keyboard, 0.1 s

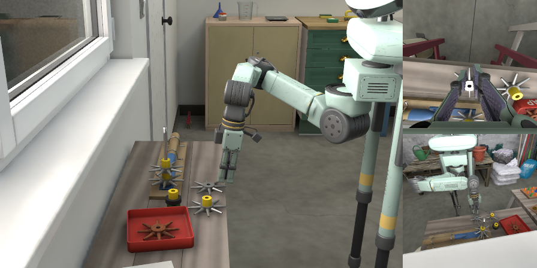R 69 600 1282, -12 99 -2, 8 -1 -100, 13. Base. Camera 644, 0 35 94, 100 0 0

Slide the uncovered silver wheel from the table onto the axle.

> f5
